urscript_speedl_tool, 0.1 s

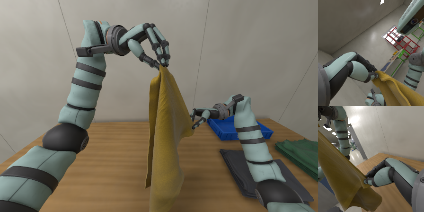R 120 226 318, -65 37 -67, -72 0 70, 0, tips 13 31 105, 18 41 105, 6 44 106. L 6 12 245, 64 71 -31, -64 71 31, 0, tips 14 -30 105, 19 -42 105, 4 -41 106. Base. Head 0 18. Camera 606, 0 42 91, 100 0 0

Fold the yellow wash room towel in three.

speedl(in_tool([0.000, 0.000, 0.000, 0.00, 0.00, 0.00]), a=5) # right
rq_move(255) # right
set_thumb([0.000, 0.000, 0.000]) # right
set_index([0.000, 0.000, 0.000]) # right
set_middle([0.000, 0.000, 0.000]) # right
speedl(in_tool([0.000, 0.000, 0.000, 0.00, 0.00, 0.00]), a=5) # left
rq_move(255) # left
set_thumb([0.000, 0.000, 0.000]) # left
set_index([0.000, 0.000, 0.000]) # left
set_middle([0.000, 0.000, 0.000]) # left
set_base([0.000, 0.000, 0.00])
set_head([0.00, 0.00])
